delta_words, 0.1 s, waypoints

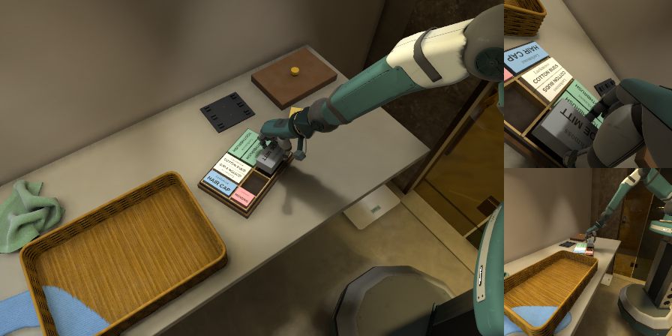R 60 802 580, 0 100 1, -82 -1 57, 31, tips 15 14 125, 15 76 125, 6 44 67. Base. Camera 1704, 0 84 55, 100 0 0

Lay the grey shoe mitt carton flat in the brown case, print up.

R left 1 down 17 away 1 tipaway 0 close 14t500505500i501496499m500500500 B500500500
